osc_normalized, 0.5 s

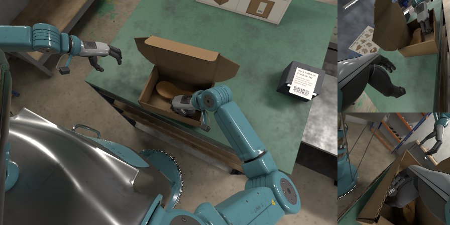R 373 -94 19, 2 0 -100, -6 100 0, 37, tips 15 18 124, 21 71 125, 4 71 125. L 397 231 121, 4 -3 -100, -77 63 -5, 60, tips 15 -9 124, 21 -84 125, 5 -84 125. Base. Camera 156 -206 707, 26 22 -94, 45 -89 -8

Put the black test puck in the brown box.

[0.000, 0.000, 0.000, 0.000, 0.000, 0.000, -0.04, -0.006, -0.124, 0.016, 0.003, 0.102, 0.011, -0.002, 0.086, 0.012, 0.000, 0.000, 0.000, 0.000, 0.000, 0.000, -0.25, 0.000, 0.000, 0.000, 0.000, 0.000, 0.000, 0.000, 0.000, 0.000, 0.000, 0.000, 0.000]
